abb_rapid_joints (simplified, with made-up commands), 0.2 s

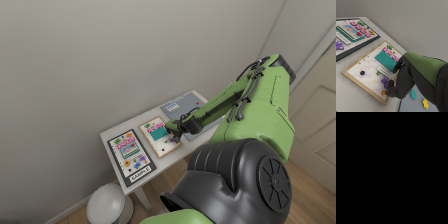R joints -55 91 122 -39 100, 335 -391 32, -3 0 -100, 98 -20 -3, 12, tips 18 28 106, 17 67 108, 7 43 74, -10 40 66. Torso joints 728. Base. Head -51 48. Camera 99 -62 674, 42 -52 -75, -78 -63 0
MoveAbsJ [-55.4,91.0,121.9,-38.9,100.2], v10, fine, tool0;
g_MoveTo 12.3;
Set_thumb [17.7,27.6,105.9];
Set_index [17.2,66.5,108.0];
Set_middle [6.6,43.2,74.1];
Set_ring [-9.9,40.2,66.3];
Set_torso [728.5];
Set_base [0.0,0.0,0.0];
Set_head [-51.2,48.2];

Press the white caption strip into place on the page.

MoveAbsJ [-55.0,92.2,125.9,-44.5,105.5], v150, fine, tool0;
g_MoveTo 12.8;
Set_thumb [17.6,27.4,105.9];
Set_index [17.1,67.0,107.7];
Set_middle [6.5,44.0,73.7];
Set_ring [-9.9,40.2,65.6];
Set_base [0.2,0.0,0.0];
Set_head [-51.1,48.2];
